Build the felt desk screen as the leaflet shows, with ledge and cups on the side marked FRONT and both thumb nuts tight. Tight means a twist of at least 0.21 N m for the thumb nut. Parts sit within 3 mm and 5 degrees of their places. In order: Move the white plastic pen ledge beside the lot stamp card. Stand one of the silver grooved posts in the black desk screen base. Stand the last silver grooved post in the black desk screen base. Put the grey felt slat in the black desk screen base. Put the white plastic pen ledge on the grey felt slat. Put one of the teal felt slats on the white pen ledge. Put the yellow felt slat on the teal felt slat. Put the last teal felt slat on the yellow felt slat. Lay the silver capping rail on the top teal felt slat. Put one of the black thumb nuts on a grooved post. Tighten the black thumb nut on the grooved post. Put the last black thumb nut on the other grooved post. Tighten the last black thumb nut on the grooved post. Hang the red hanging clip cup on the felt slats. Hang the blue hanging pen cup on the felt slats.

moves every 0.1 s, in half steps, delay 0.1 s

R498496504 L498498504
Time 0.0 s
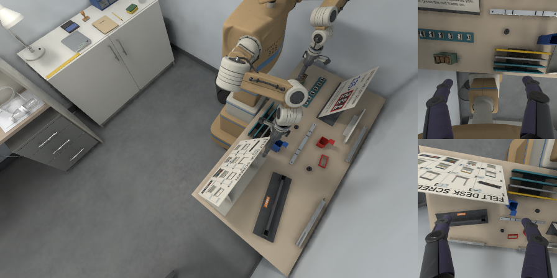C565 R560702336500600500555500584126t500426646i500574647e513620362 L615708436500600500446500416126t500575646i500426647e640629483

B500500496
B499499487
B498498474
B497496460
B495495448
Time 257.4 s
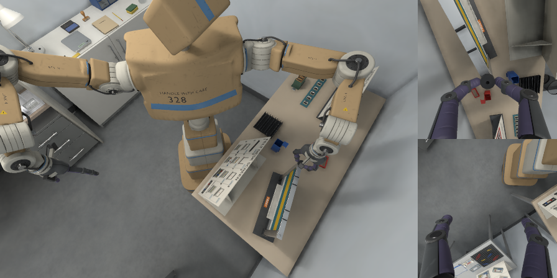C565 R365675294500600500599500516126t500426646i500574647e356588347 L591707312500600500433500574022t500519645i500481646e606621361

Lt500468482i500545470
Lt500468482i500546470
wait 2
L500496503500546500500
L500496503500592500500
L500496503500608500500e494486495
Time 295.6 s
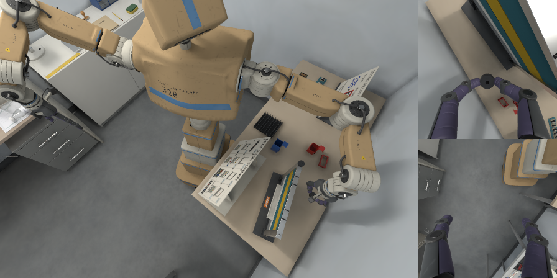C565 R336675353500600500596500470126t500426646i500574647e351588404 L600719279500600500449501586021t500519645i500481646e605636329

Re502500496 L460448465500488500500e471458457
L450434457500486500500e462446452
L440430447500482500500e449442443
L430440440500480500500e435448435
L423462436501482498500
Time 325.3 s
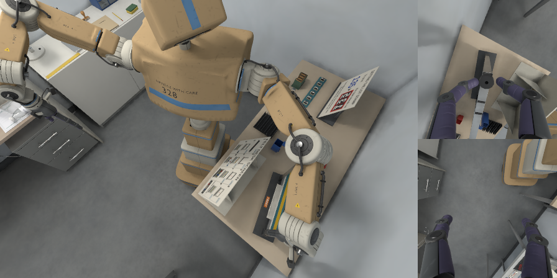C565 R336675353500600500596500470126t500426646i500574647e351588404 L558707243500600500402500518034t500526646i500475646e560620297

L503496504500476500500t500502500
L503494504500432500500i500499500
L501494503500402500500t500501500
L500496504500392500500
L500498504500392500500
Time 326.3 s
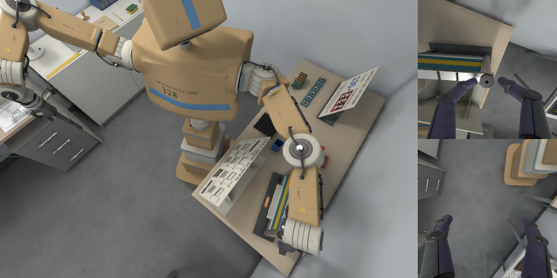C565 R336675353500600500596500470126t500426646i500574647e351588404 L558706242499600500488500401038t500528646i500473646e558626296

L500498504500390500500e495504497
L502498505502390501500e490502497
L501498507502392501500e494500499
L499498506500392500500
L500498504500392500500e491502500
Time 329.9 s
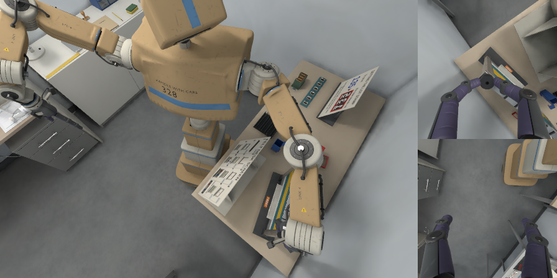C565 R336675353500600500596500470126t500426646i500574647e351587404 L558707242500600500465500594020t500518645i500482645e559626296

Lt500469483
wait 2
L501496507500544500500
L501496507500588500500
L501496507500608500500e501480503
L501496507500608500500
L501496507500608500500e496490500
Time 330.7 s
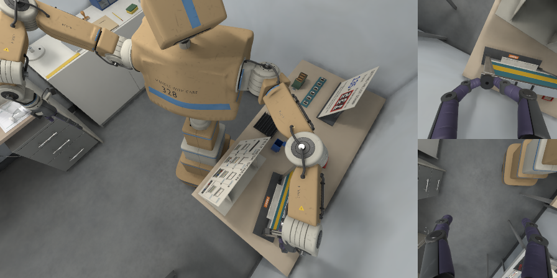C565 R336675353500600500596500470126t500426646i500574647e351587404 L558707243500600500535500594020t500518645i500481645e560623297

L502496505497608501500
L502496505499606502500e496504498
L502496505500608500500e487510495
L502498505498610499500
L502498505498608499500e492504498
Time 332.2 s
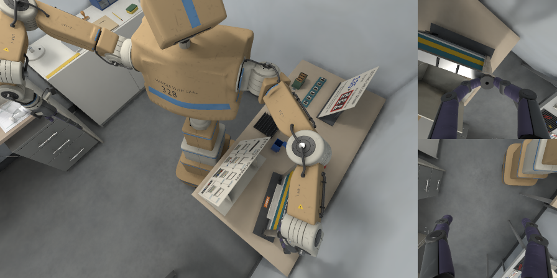C565 R336675353500600500596500470126t500426646i500574647e351587404 L558707242500600500480500402020t500518645i500482645e560622297

L500498504500610500500e488506496
L500498504500610500500e491506495
L500498504500608500500e491506495
L500496504500610500500e491506495
L502496505497610501500
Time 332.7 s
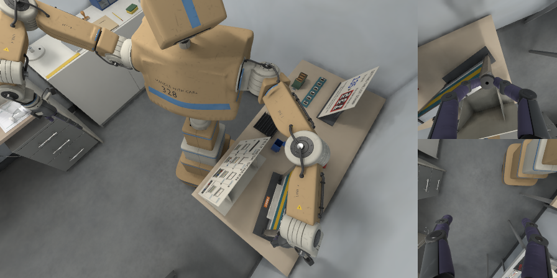C565 R336675353500600500596500470126t500426646i500574647e351587404 L558707242500600500406500465020t500518645i500481645e559623296

L502498505499600502500
L502498505500562500500
hold
L500496504500504500500
hold
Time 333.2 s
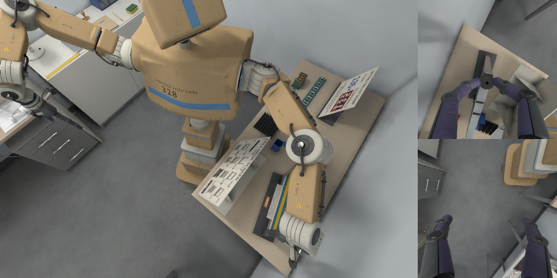C565 R336675353500600500596500470126t500426646i500574647e351587404 L558707242500600500401500513020t500518645i500481645e560621297

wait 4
Lt500483493i500525489
Lt500499500i500501500
Lt500502500i500498500
Lt500504500i500496500
Lt500506500i500495500
Lt500507500i500494500
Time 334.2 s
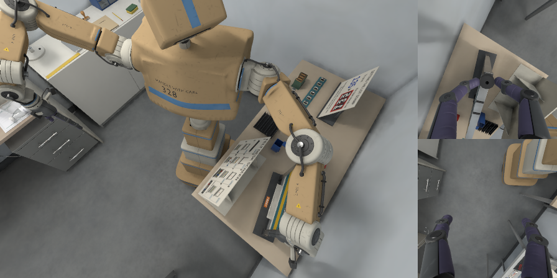C565 R336675353500600500596500470126t500426646i500574647e351587404 L558707243499600500401499512029t500523645i500477646e560621297

Lt500505501i500496501
hold
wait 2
L501496503500476500500e494514494
L501494503500432500500
L502494505500402500500
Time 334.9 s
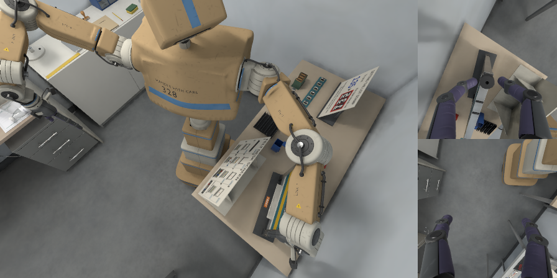C565 R336675353500600500596500470126t500426646i500574647e351587404 L558707242499600500400499506038t500528646i500473647e560621297

L502496505500390500500
L502498505500390500500
L502498505502390501500
L500498504502388501500e482510495
L499498506500390500500e494502499
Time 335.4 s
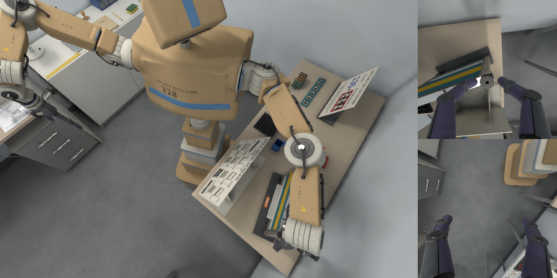C565 R336675353500600500596500470126t500426646i500574647e351587404 L558707242499600500448499415038t500528646i500473647e558626296

L499496506500392500500e496502500
L502498505500390500500e493500501
L501498507503390499500e491500495
L500494504500390500500
L501498507500388500500e494508499
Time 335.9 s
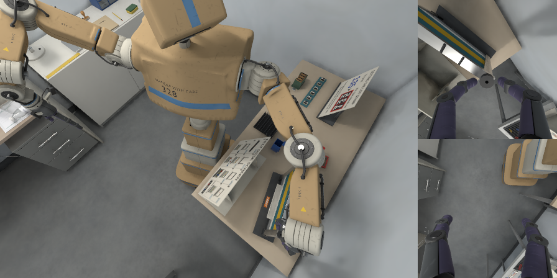C565 R336675353500600500596500470126t500426646i500574647e351587404 L558707242500600500546500411038t500528646i500473647e559626296

L502498505502390501500e493500496
L502498505502392501500
L501496507500390500500e494504499
L499498506500390500500e496500500
L500498504500392500500e492500498
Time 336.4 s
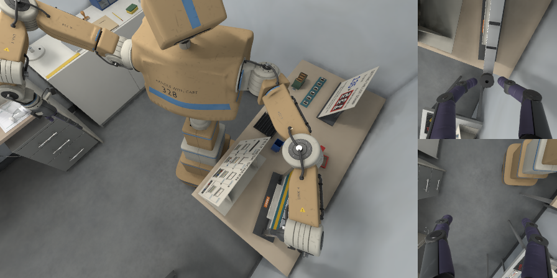C565 R336675353500600500596500470126t500426646i500574647e351587404 L558706242500600500600500493038t500528646i500473647e559625296

L502498505500390500500e492504498
L502498505500390500500e491502500
L502498505500390500500e494500499
L499496506499390502500
L501496507499390502500e496506498
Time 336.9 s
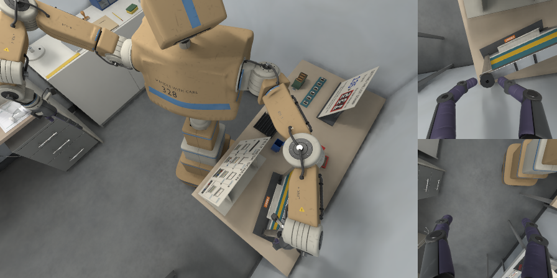C565 R336675353500600500596500470126t500426646i500574647e351587404 L558706242500600500558500581038t500528646i500473647e559625296

Re501500494 L502498505502388501500e492502498
L502500505502388501500
L502502505500392500500e496508498
L500500504500414500500
L502498505500458500500
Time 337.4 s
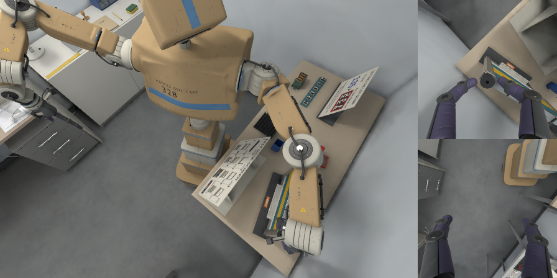C565 R336675353500600500596500470126t500426646i500574647e351587404 L558707242499600500470500595038t500528646i500473647e559626296

hold
hold
hold
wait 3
Lt500488500i500512500
hold
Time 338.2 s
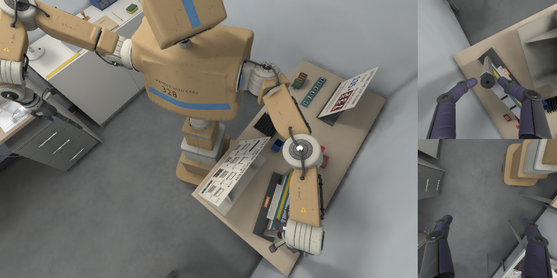C565 R336675353500600500596500470126t500426646i500574647e351587404 L558707242499600500453500588037t500527646i500473647e558626296

Lt500494500i500506500
Lt500492496i500514494
Lt500479489i500532483
Lt500468481i500545469
Lt500468482i500544471
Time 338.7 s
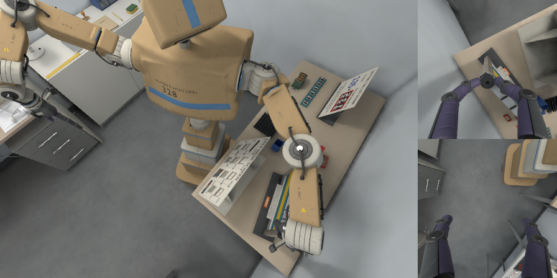C565 R336675353500600500596500470126t500426646i500574647e351587404 L558707242499600500453500588022t500520646i500481646e558626296

Lt500467482i500545471
hold
Lt500468482
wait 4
L499494506
hold
hold
L499496506500544500500
L500496509500590500500
L500494509498608499500
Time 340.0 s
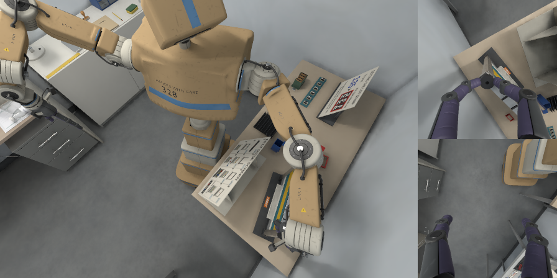C565 R336675353500600500596500470126t500426646i500574647e351587404 L558707242499600500464500593020t500518645i500482646e558626296

L501496507500608500500
L501496507500608500500
L501496507500610500500
L503496506500608500500e496500498
L502496505500608500500
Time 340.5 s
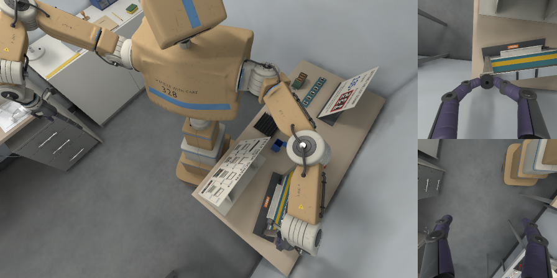C565 R336675353500600500596500470126t500426646i500574647e351587404 L558707243500600500567500574020t500518645i500482646e561622297

L502496505500608500500e493506496
L502496505498610499500
L502496505498610499500e492504498
L502496505500608500500
L502496505500608500500e488506496
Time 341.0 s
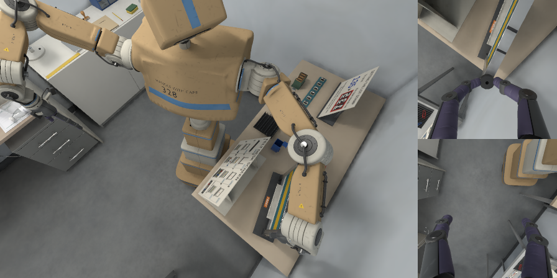C565 R336675353500600500596500470126t500426646i500574647e351587404 L558707243500600500598500482020t500518645i500482646e561622297

L500496504500608500500
L500496504498608499500e490508497
L500496504498608499500
L503498504500610500500e487508495
L501496503500610500500e485508494
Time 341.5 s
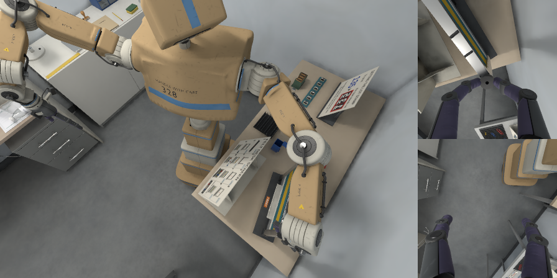C565 R336675353500600500596500470126t500426646i500574647e351587404 L558707243500600500537500407020t500518645i500482646e560622297

L500496504500608500500e491506495
L500496504498610499500
L500496504497610501500e491504500
L501496503499602502500
L501498503500564500500
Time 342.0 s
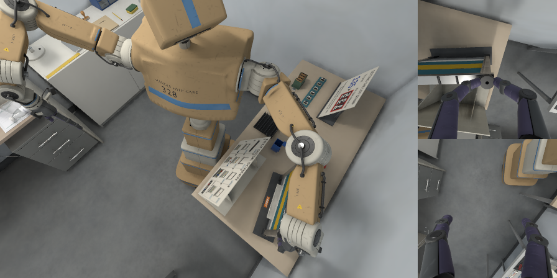C565 R336675353500600500596500470126t500426646i500574647e351587404 L558707242499600500442499419020t500518645i500482646e560622297

L500496504498522499500
hold
hold
hold
L500496504500502500500
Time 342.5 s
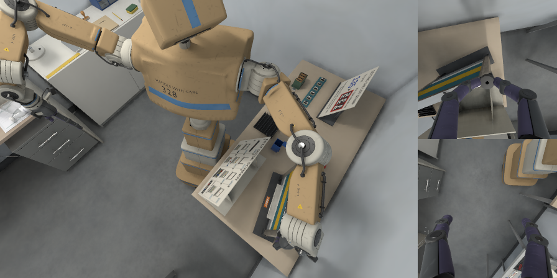C565 R336675353500600500596500470126t500426646i500574647e351587404 L558707242500600499428499431020t500518645i500482646e560622297

hold
hold
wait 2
L500496504500530500500e489514494
L500496504500560500500
L500496504500572500500
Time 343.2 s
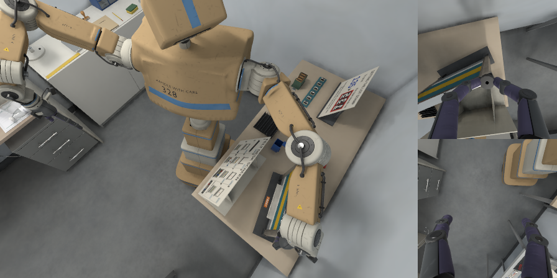C565 R336675353500600500596500470126t500426646i500574647e351587404 L558707242500600500418500442020t500518645i500482646e559623296

L500496504500568500500e493502496
L500496504500544500500
hold
hold
hold
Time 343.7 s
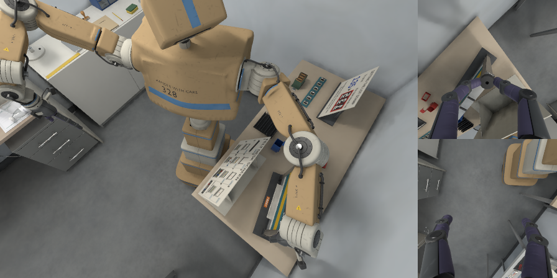C565 R336675353500600500596500470126t500426646i500574647e351587404 L558707242500600500403500477020t500518645i500482646e559623296

hold
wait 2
L500496504499522502500
L500496504499540502500
L500496504500532500500
hold
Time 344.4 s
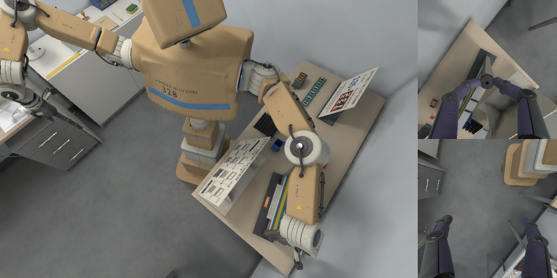C565 R336675353500600500596500470126t500426646i500574647e351587404 L558707242500600500400500495020t500518645i500482646e559622296

hold
L502496505
hold
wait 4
L500496504497522501500
L499496506497538501500
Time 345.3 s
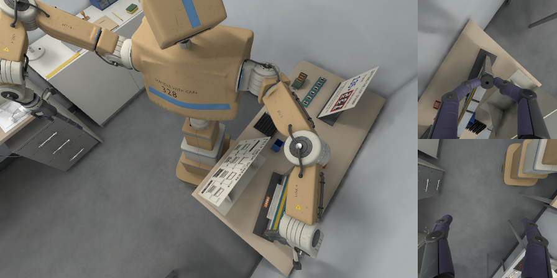C565 R336675353500600500596500470126t500426646i500574647e351587404 L558707242500600500400500501020t500518645i500482646e560621297

L500496504500530500500
L502496505
L500496504
hold
hold
hold
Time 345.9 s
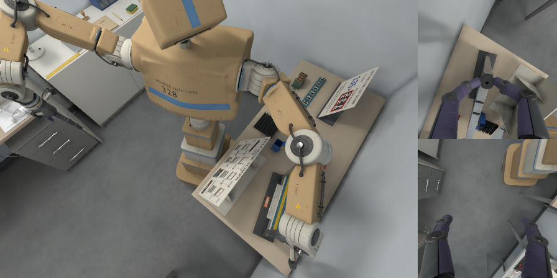C565 R336675353500600500596500470126t500426646i500574647e351587404 L558707242500600500401500513020t500518645i500482646e560621297

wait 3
Lt500476489i500537480
Lt500491497i500514495
Lt500501500i500499500
Lt500503500i500497500
Lt500505500i500496500
Lt500511500i500489500
L502498505500502500500i500489500
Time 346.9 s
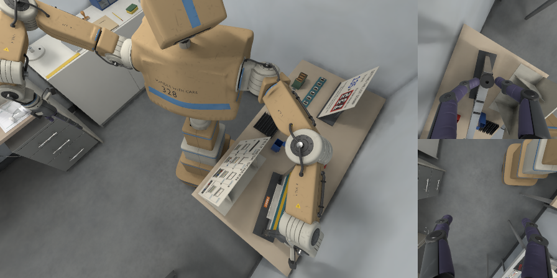C565 R336675353500600500596500470126t500426646i500574647e351587404 L558707242500600500401500514032t500525645i500476646e560620297

Li500493500
hold
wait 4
L501498503
hold
L501498503
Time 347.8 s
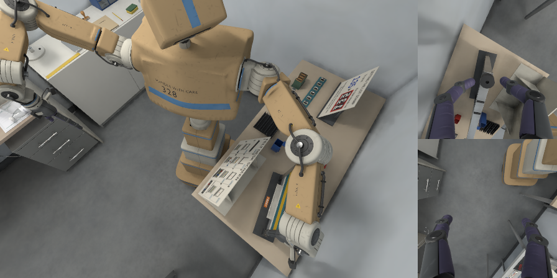C565 R336675353500600500596500470126t500426646i500574647e351587404 L558707242500600500401500514046t500532645i500469646e560621297

L501498503
hold
hold
L500478504
L500456504500498500500
L499444506
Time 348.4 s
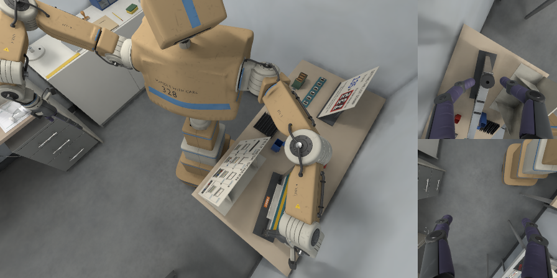C565 R336675353500600500596500470126t500426646i500574647e351587404 L558705242500600500401500514046t500532645i500469646e559618297

L499442506499498502500
L502456505
L502474505500498500500
L500486504
hold
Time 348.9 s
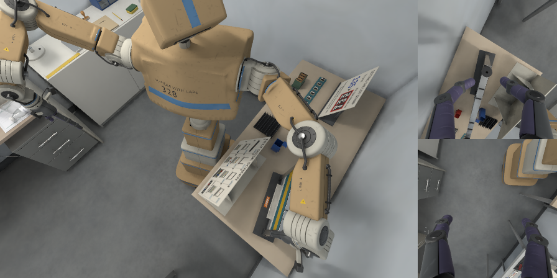C565 R336675353500600500596500470126t500426646i500574647e351587404 L558694242499600499401499513046t500532645i500469646e559613298

hold
hold
B500500503
B500500512
B500500525
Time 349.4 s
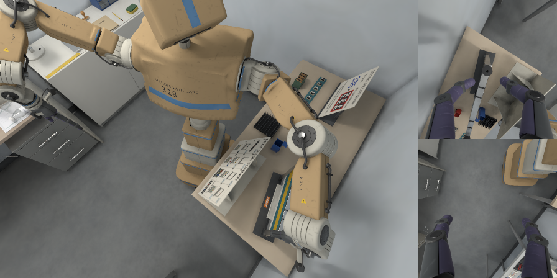C565 R337675351500600500596500472126t500426646i500574647e351587402 L560693244499600499401499511046t500532645i500469646e560613300

B500500537
B500500549
B500500560
B499500568
B499500572
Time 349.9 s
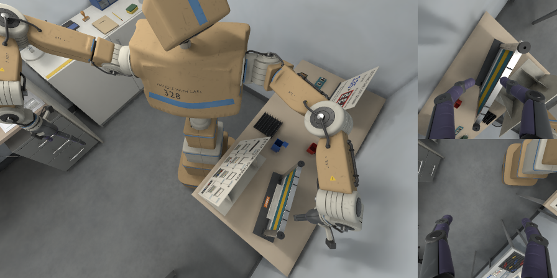C565 R347675325500600501600500491126t500426646i500574647e351587379 L586694262499600499400499492046t500532645i500469646e576613317

B500500577
B500500576
B500500574
B500500571
B499500562
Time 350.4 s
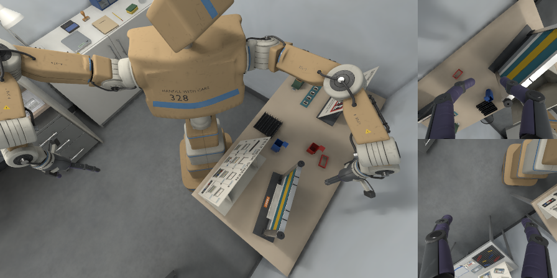C565 R368675295500600501599500516126t500426646i500574647e358587351 L616694294499600499406499467046t500532645i500469646e591613342

B499500553
B500500542
L497498504 B500500530
B500500518
hold
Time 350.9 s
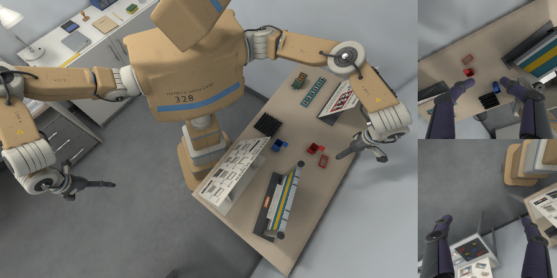C565 R386675278500600501595500532126t500426646i500574647e368587329 L630694319499600499412499452046t500532645i500469646e598613365

hold
hold
hold
hold
hold
L499502507500492500500t500511500i500489500
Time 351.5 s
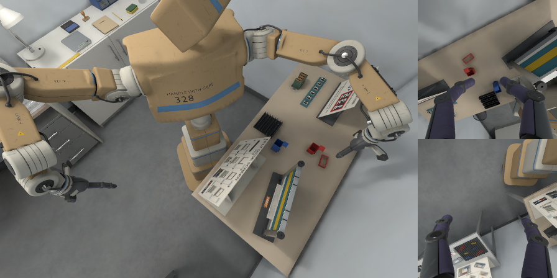C565 R386675278500600500595500532126t500426646i500574647e368587329 L630694319500600499412499452046t500532645i500469646e598613365

L501508511497484499500t500513500i500487500
L502516514497474499500
L503520516497468499500t500505500
L502524519496462497500
L502522519496462497500
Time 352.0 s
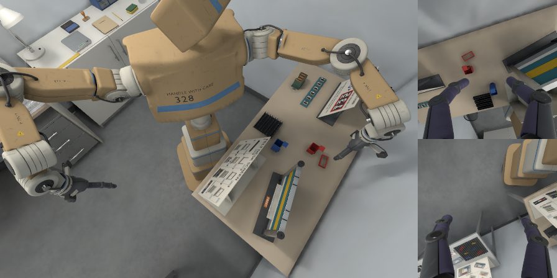C565 R386675278500600500595500532126t500426646i500574647e368587329 L631698321501600498424499435071t500544646i500457646e603615370

L504522518495462498500
L503524516495462498500
L502524519495460498500
L504522518496462500500
L504524518496462500500
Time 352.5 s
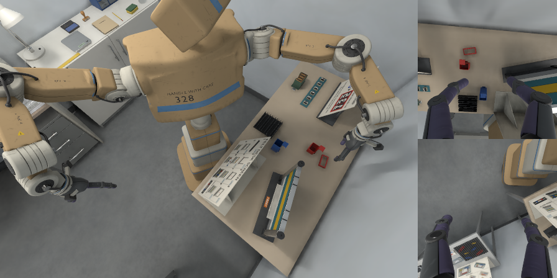C565 R386675278500600500595500532126t500426646i500574647e368587329 L632705325504600494453497412072t500544646i500456646e608619377

L504524518496462500500
L502524519495462498500
L502524519495462498500
L504524518494464501500
L504524518494462501500
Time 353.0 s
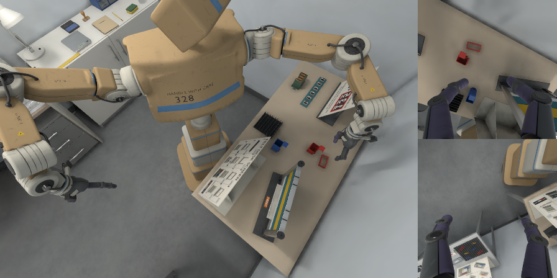C565 R386675278500600500595500532126t500426646i500574647e368587329 L634712329507599492486493401072t500544646i500456646e612624384

L504524518496462500500
L503524516494462501500
L503524516493462499500
L504522518493462499500
L502522519492464502500
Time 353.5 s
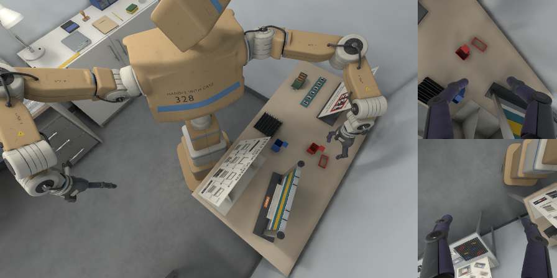C565 R386675278500600500595500532126t500426646i500574647e368587329 L635719333511599490522488403072t500544646i500456646e614629389

L504522518492462502500
L504524518492462502500
L503524516492462502500
L503522516492464502500
L503522516492464502500
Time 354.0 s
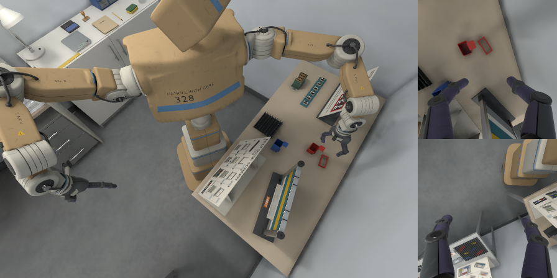C565 R386675278500600500595500532126t500426646i500574647e368587329 L637726337513598487554482418072t500544646i500456646e616634394

L503522516492462502500
L503522516492462502500
L502522517490464503500
L503524516490464503500
L504522518490462503500
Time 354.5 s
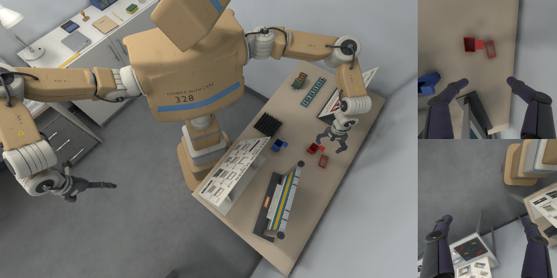C565 R386675278500600500595500532126t500426646i500574647e368587329 L638733341516597484579478443072t500544646i500456646e616638399

L503522516490462503500
L503522516491464504500
L504524518491464504500e500508504
L504524518490464503500
L503522516490464503500
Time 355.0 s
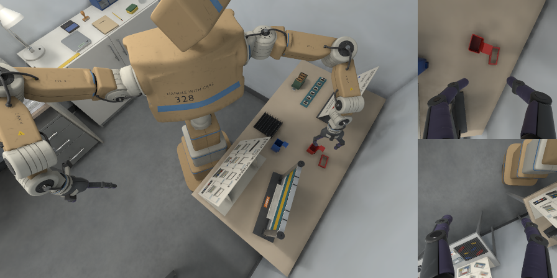C565 R386675278500600500595500532126t500426646i500574647e368587329 L639740345519597482594477476072t500544646i500456646e616641402

L502524517488464503500
L504524518488464503500
L504524518489462505500
L504524518489464505500
L503524516488464503500
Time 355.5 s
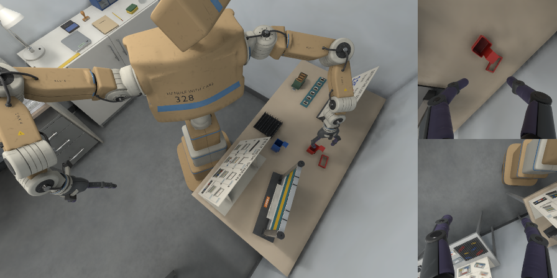C565 R386675279500600500595500532126t500426646i500574647e368587329 L641748349522596480597480511072t500544646i500456646e616644405

L503522516488464503500
L503522516487464504500
L503522516487464506500
L503522516487464506500
L503522516487466504500
